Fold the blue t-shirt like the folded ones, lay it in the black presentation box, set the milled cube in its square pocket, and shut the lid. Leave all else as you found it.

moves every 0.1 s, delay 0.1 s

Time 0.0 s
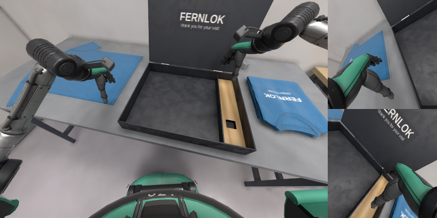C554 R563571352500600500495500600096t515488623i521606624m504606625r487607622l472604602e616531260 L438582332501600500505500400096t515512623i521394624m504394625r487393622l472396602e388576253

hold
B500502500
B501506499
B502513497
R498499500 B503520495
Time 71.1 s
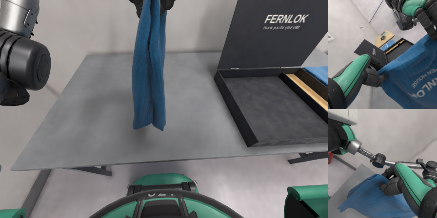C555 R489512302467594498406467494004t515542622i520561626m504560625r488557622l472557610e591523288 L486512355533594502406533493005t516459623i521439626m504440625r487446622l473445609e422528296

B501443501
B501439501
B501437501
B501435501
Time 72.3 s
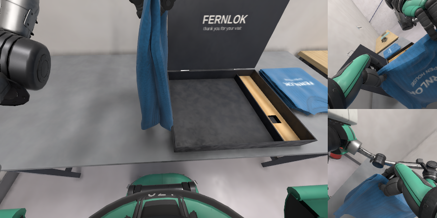C555 R489512302466594498406466494004t515542622i520561626m504560625r488557622l472557610e590523287 L486512355533594502406533494005t516459623i521439626m504440625r487446622l473445609e420528296

B501454501
B501460501
B500467501
B500474500
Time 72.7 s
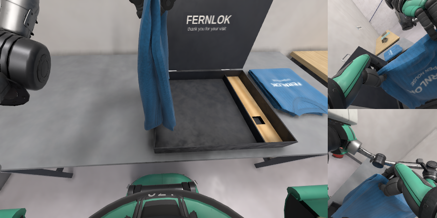C555 R489512302466594498406466494004t515542622i520561626m504560625r488557622l472557610e591523288 L486512354533594502406533494005t516459623i521439626m504440625r487446622l473445609e421528296

B501481500
B500488500
hold
hold
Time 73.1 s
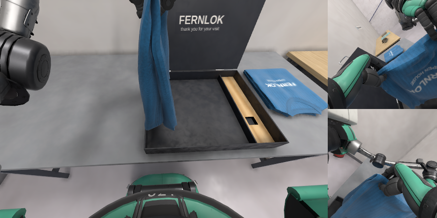C555 R489512302466594498406466494004t515542622i520561626m504560625r488557622l472557610e592523288 L486512355533594502406533494005t516459623i521439626m504440625r487446622l473445609e423528296

hold
hold
hold
hold
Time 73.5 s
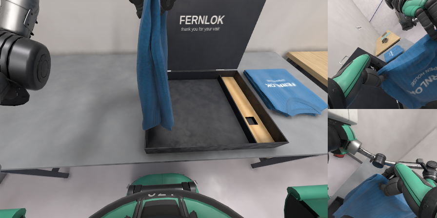C555 R489512302467594498406467494004t515542622i520561626m504560625r488557622l472557610e593523288 L486512355533594502406533493005t516459623i521439626m504440625r487446622l473445609e424528296

hold
hold
hold
hold
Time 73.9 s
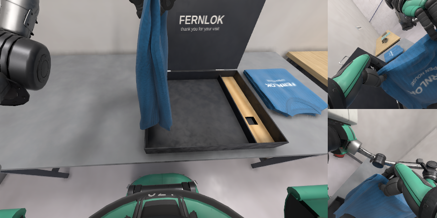C555 R489512302467594498406466494004t515542622i520561626m504560625r488557622l472557610e593523288 L486512355533594502406533494005t516459623i521439626m504440625r487446622l473445609e424528296

hold
hold
hold
hold
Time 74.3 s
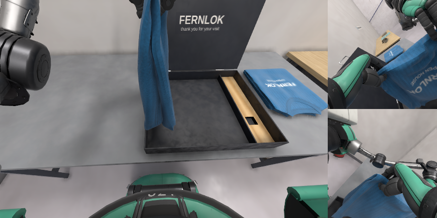C555 R489512302467594498406466494004t515542622i520561626m504560625r488557622l472557610e593523288 L486512355533594502406533494005t516459623i521439626m504440625r487446622l473445609e423528296

hold
R499500499 L499499500 B500499500
R498500499 L498499499 B500498500
R497499499 L497499499 B500497500
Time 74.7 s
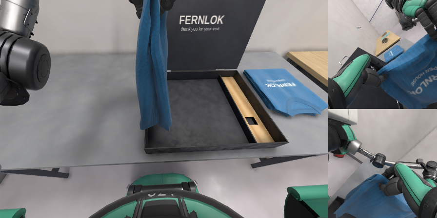C555 R489512301467594498406467494004t515542622i520561626m504560625r488557622l472557610e593523288 L486512355533594502406533494005t516459623i521439626m504440625r487446622l473445609e424528296

R496499500 L496500499 B500495500
R494499500 L494500499 B500494500
R493500499 L493500499 B500493500
R492499499 L492499499 B500492500
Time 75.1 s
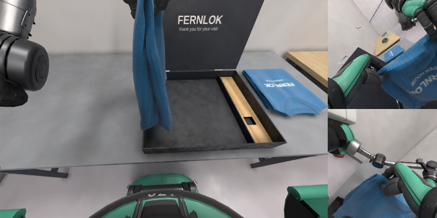C555 R487512301467594498406467494004t515542622i520561626m504560625r488557622l472557610e591523289 L484512354533594502406533493005t516459623i521439626m504440625r487446622l473445609e422528296

R490499499 L490499499 B500490500
R490499499 L490499499 B500489500
R489500498 L489500499 B500488500
R488500499 L488500499 B500487500
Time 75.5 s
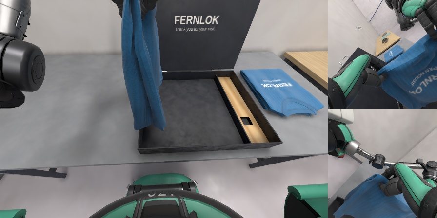C555 R483512301467594498406467494004t515542622i520561626m504560625r488557622l472557610e588522291 L480512354533594502406533493005t516459623i521439626m504440625r487446622l473445609e420528295

R486499499 L486499499 B500486500
R486499499 L485499499 B501485500
R485499499 L485499498 B501485500
R485500499 L485500498 B500484500
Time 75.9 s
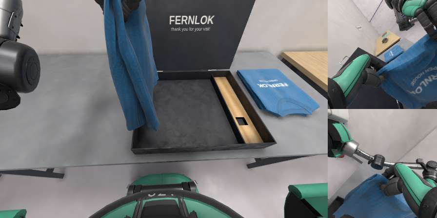C554 R477512301467594498406467494004t515542622i520561626m504560625r488557622l472557610e584521293 L474512354533594502406533493005t516459623i521439626m504440625r487446622l473445609e417529295

R484500498 L484500499 B500483499
R484499497e490494504 L483499498 B500483499
R484499498e488492504 L484498498 B500483500
R483500499e489495504 L483499498 B500482500
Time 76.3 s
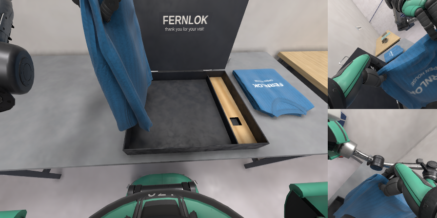C555 R470512300467594498406467494004t515542622i520561626m504560625r488557622l472557610e579519295 L467512353533594502406533493005t516459623i521439626m504440625r487446622l473445609e414529294

R482499498e486496505 L482499498 B500482500
R483499499e487494504 L484500499 B500483500
R483499499 L483500499 B500483500
R483499498 L483499498 B500482500
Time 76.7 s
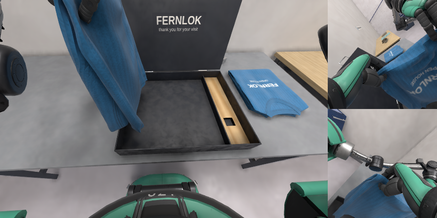C554 R463512300467594498406467494004t515542622i520561626m504560625r488557622l472557610e573516297 L460512353533594502406533493005t516459623i521439626m504440625r487446622l473445609e411529292

R484500499 L484499498 B500483500
R485500498 L485499498 B501484500
R484499499 L484499499 B501484499
R484499499 L484500499 B500484500
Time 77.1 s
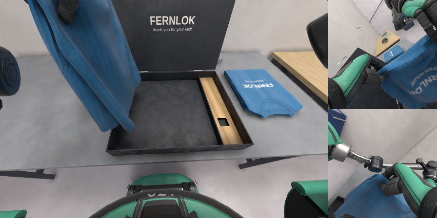C554 R456512300467594498406467494004t515542622i520561626m504560625r488557622l472557610e568515298 L453512353533594502406533493005t516459623i521439626m504440625r487446622l473445609e408529291

R486500499 L486500499 B500485500
R487500498 L487499498 B500486500
R488499498 L487498498 B500487500
R488499499 L488499499 B500488500
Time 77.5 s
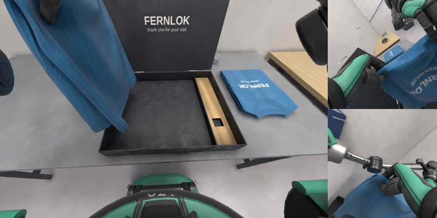C554 R450512299467594498406467494004t515542622i520561626m504560625r488557622l472557610e563514300 L447512352533594502406533493005t516459623i521439626m504440625r487446622l473445609e406528290

R489499499 L489499499 B500490500
R490500499 L491500499 B500491500
R492499499 L492500499 B500492500
R493499499 L493500499 B500492500
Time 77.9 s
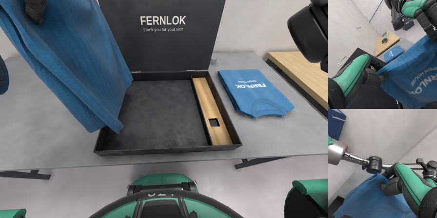C554 R446512299467594498406467494004t515542622i520561626m504560625r488557622l472557610e559513300 L443512352533594502406533494005t516459623i521439626m504440625r487446622l473445609e405528290

R495499499 L495499499 B500494500
R496500499 L496499499 B500495500
L497499499
R498500500 L497500500 B500498500
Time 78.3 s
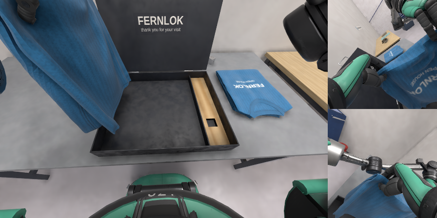C554 R444512299466594498406466494004t515542622i520561626m504560625r488557622l472557610e557512300 L441512352533594501406533493005t516459623i521439626m504440625r487446622l473445609e404527289

hold
hold
hold
R500499499
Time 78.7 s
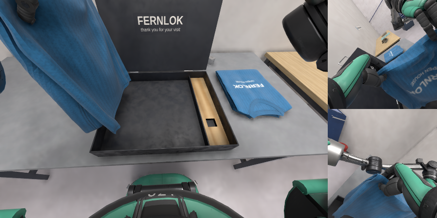C554 R444512299466594498406466494004t515542622i520561626m504560625r488557622l472557610e557512300 L440512352533594501406533493005t516459623i521439626m504440625r487446622l473445609e405527289

hold
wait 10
R502505500 L502504500
R503510501500501500500 L503509501500501501500e496504497
R504513502 L504513501e494506497
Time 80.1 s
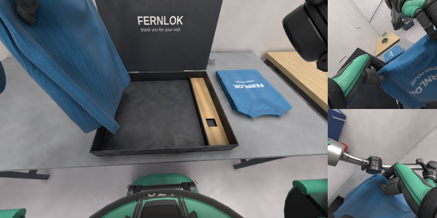C554 R444513299466594498406466494004t515542622i520561626m504560625r488557622l472557610e557513300 L441513352533594502406533493005t516459623i521439626m504440625r487446622l473445609e405528289

R504514502500501499500 L504514501501501502500e495507498
R504517501 L504517502
R503519501 L504519502500501502500
R503521502500500499500 L504521501500500503500
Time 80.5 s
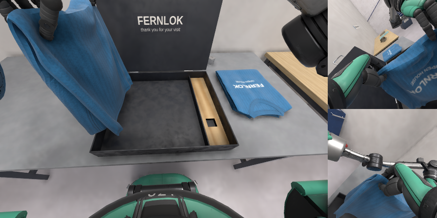C554 R445519300467594498406467495004t515542622i520561626m504560625r488557622l472557610e560516301 L442519353531595502405531495005t516459623i521439626m504440625r487446622l473445609e403531288

R504523502 L505522501500500503500
R505522501500500499500 L505522501500500503500
R506521501500500499500 L507521502499500503500
R511520502e513507498 L511519502499500503500
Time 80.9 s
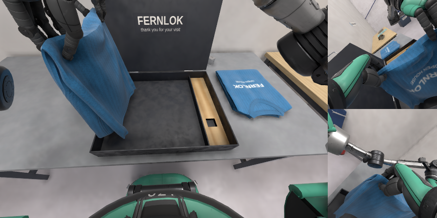C554 R447528300468595498405468495004t515542622i520561626m504560625r488557622l472557610e563521301 L444529353527596502404527495005t516460623i521439626m504440625r487446622l473445609e402536288

R516519502500500499500e516508497 L517517502500500503500
R520516501500500499500e521508495 L521517501500500503500
R522516501500500498500e522509494 L523515501500500502500
R522516501e520512494 L522516501500500502500
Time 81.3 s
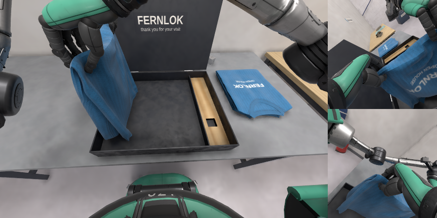C555 R453536301470595498405469495004t515542622i520561626m504560625r488557622l472557610e570524300 L450536354523597501403523495005t516460623i521439626m504440625r487446622l473445609e403541288

R520516502e519513494 L520516502500500502500
R518516502e519511493 L518516502500500502500
R517515501 L518514501500500502500
R517514501 L516513500500500502500
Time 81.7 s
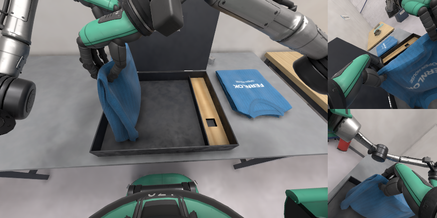C554 R461543302471596498405470495004t515542622i520561626m504560625r488557622l472557610e578529297 L458543355520598501402520495005t516460623i521439626m504440625r487446622l473445609e406544289

R516513501 L515513500500500502500
R514512500 L514512501
R512511500 L513511501500500501500
R510509501 L511509500500500501500
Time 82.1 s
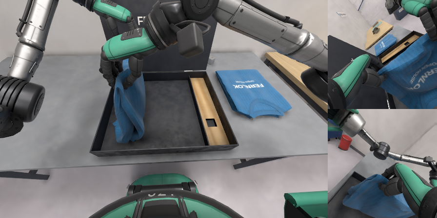C554 R468549302471596498405471495004t515542622i520561626m504560625r488557622l472557610e584533294 L465549355517599501402517495005t516460623i521439626m504440625r487446622l473445609e408547289

R509508501 L509508500
R506505500 L505505500
hold
hold
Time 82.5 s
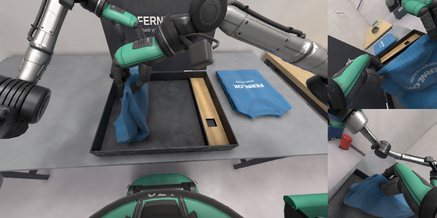C554 R471553303471596498405471495004t515542622i520561626m504560625r488557622l472557610e588535292 L468553356516599501401516495005t516460623i521439626m504440625r487446622l473445609e410549289

hold
hold
hold
hold
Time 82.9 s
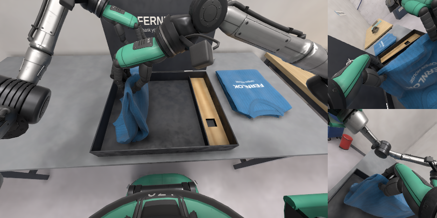C554 R472553303471596498405471495004t515542622i520561626m504560625r488557622l472557610e588535292 L468553356516599501401516495005t516460623i521439626m504440625r487446622l473445609e410549289

hold
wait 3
R504503500 L505503500500500501500
R508507500 L509506500500500502500
R511509500 L512509500500500502500
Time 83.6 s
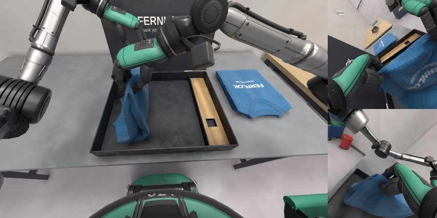C554 R473554303471596498404471495004t515542622i520561626m504560625r488557622l472557610e589536291 L470554356515599501401515495005t516460623i521439626m504440625r487446622l473445609e410549290

R512510500 L512510501500500502500
R513511501 L513512501500500502500
R514513501500500501500 L514513500500500502500
R515514501 L515513500500500502500
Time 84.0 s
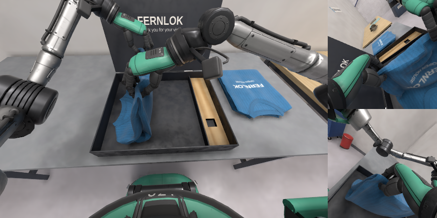C554 R478558303471596498405470495004t515542622i520561626m504560625r488557622l472557610e593538288 L475558356512599500401512495005t516460623i521439626m504440625r487446622l473445609e413550290

R516515500 L516514501500500502500t502476489
R517515500 L518515501500500502500
R518516501e516502485 L519516501500500503500
R519517501 L519517501500500503500
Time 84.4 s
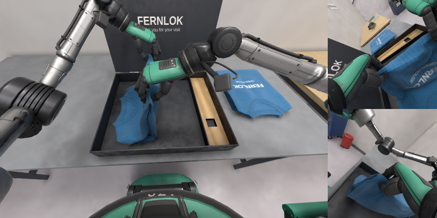C554 R484565303470595498405469495004t515542622i520561626m504560625r488557622l472557610e599542282 L482565356509600500401509495005t516460623i521439626m504441625r487446622l473445609e416552291

R519518501500500500500 L519518501500500503500
R520518501 L519518501500500503500e509501502
R520518501 L521519501500500503500
R520519501500500501500 L521519501501499503500
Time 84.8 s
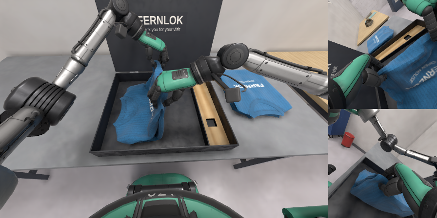C555 R492572304469595498405469495004t515542622i520561626m504560625r488557622l472557610e605543275 L489572357505600500400505495005t516460623i521439626m504441625r487446622l473445609e421553292

R520520501 L521519501500500503500
R521520501 L521519501500500503500
R521519501 L521519501500500503500
R520520501 L521520500500500503500
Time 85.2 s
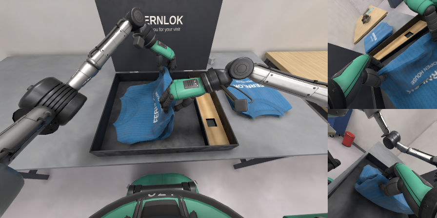C555 R501580304468595499405468495004t515542622i520561626m504560625r488557622l472557610e610545268 L498580357500600500400500495005t516460623i521439626m504441625r487446622l473445609e427554293

R520520500500500500500 L520519501500500503500
R520519501 L519519501500500503500
R519518501 L519518501501500503500
R518518501 L519518500501500503500
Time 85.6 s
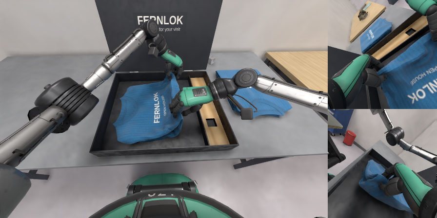C555 R509589305468595499405468495004t515542622i520561626m504560625r488557622l472557610e614545261 L506589358496600499400496495005t516460623i521440626m504441625r487446622l473445609e435555294

R518517501500500500500 L519517501500500503500
R517516501500500501500 L518516501500500503500e518493501
R517515501 L517515501500500503500e516490502
R516514500 L515514500500500503500e515490501
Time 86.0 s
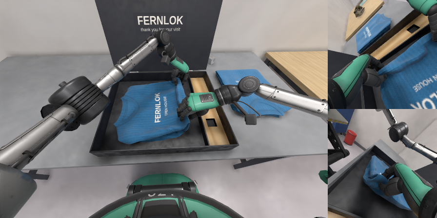C554 R516596305467594499406467495004t515542622i520561626m504560625r488557622l472557610e616545256 L514596358491600500401491495005t516460623i521440626m504441625r487446622l473445609e443554294

R515514500500500500500 L515513500500500502500e517491500
R513512500 L514511501500500502500e518490499
R512512500500500501500 L513511501500500502500e518491499
R511510501 L511511501500500502500e518493498
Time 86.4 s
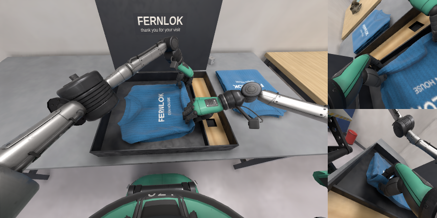C554 R522602305466594499406466495004t515542622i520561626m504560625r488557622l472557610e617544253 L520602358488599499401487495005t516460623i521440626m504441625r487446622l473445609e450549294

R509508501 L510508501e518494497
R506505500 L506504500501500501500
hold
hold
